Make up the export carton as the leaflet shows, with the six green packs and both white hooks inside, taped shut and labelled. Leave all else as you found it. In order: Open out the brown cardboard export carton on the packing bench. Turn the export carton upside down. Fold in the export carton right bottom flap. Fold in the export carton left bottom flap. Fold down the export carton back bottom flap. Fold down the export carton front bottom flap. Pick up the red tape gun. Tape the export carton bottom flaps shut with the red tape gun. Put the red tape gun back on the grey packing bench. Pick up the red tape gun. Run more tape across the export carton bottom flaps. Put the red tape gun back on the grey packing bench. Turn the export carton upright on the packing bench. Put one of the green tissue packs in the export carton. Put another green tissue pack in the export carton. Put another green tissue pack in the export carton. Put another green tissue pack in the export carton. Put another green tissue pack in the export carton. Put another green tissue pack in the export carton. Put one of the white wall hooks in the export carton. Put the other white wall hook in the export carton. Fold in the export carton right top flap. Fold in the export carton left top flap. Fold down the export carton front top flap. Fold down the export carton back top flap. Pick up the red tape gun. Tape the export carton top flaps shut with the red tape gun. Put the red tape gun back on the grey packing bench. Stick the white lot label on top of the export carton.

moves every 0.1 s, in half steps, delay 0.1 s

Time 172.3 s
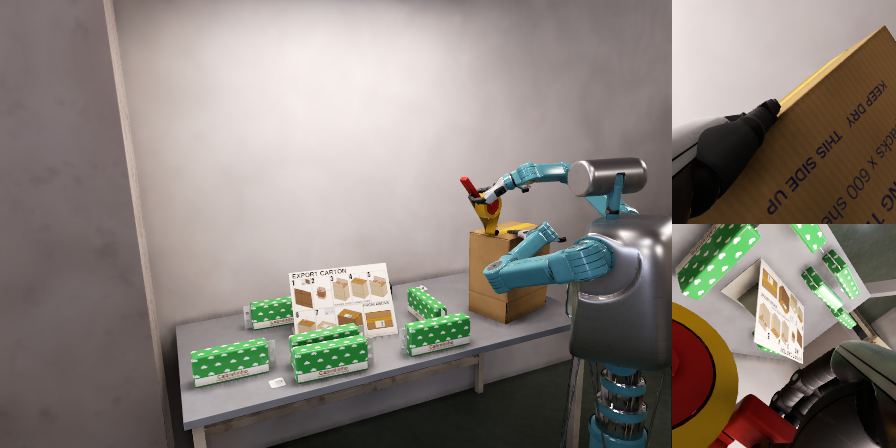C513 R635577699448507585433558454016t519527625i524558625m506559625e739564694 L684639695503587548515547413031t555396574i527355595m504346602e629635612

R546470536481500528500e568528524 Lm500516515
R544468533480500530500t503528490
R541464529480500530500 Lm500517515
R537464526481500528500t500527490m499488494
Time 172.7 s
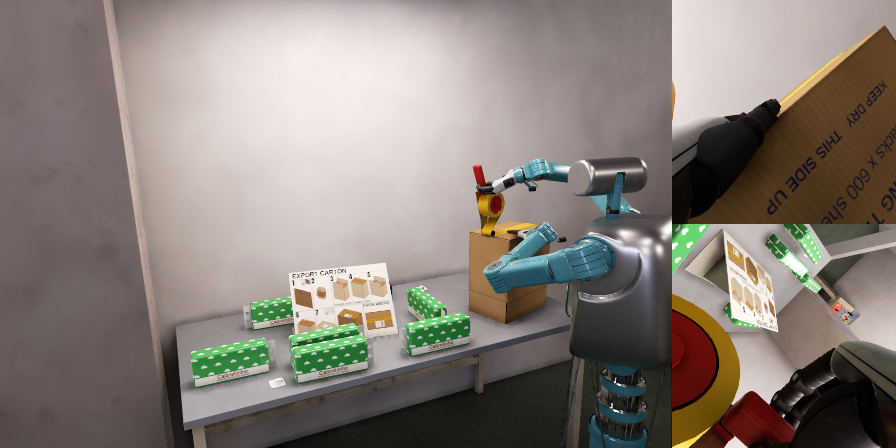C513 R645570706446508584423535447015t523528625i524559626m506557624e753570699 L684639695503587548515547413031t555396574i527355595m504346601e629635611

R535458526483500528500t494526491i497486495m499492496 L498512498
R533456524483500526500t489525491i497484494m500494497 L501502494e493480507
R526452519485500522500 L504484486m500517515e481452510
R520450514488500519500t490525491 L503464476492502499500e475430511
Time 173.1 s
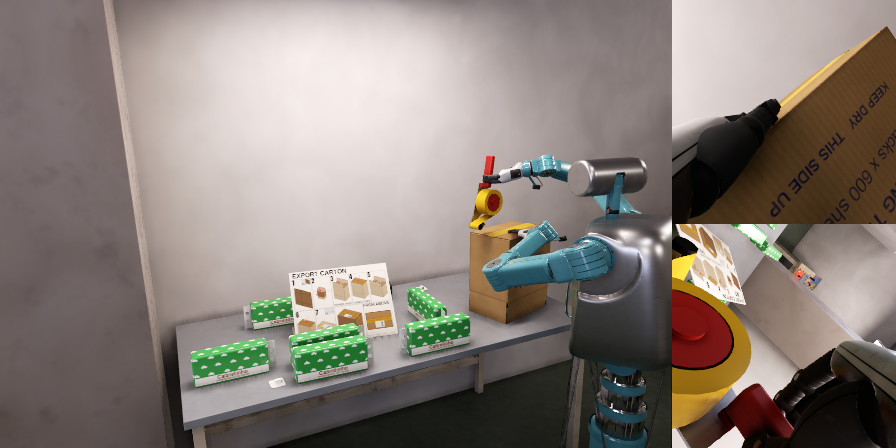C513 R653561711444509583418511444014t526530624i523561626m506556624e763575701 L685638694503588548515547413029t555396574i527355595m505349605e629633612

R527450513490504515500 L496452467m499513511e469422505
R540456519493506511500t490525491i499485495 L488448462m499511508e466418498
R561462527495510506500 L478456461m499493494e459430485
R578472535496514502500t489525490m499490495 L468468462m500486488e459460475
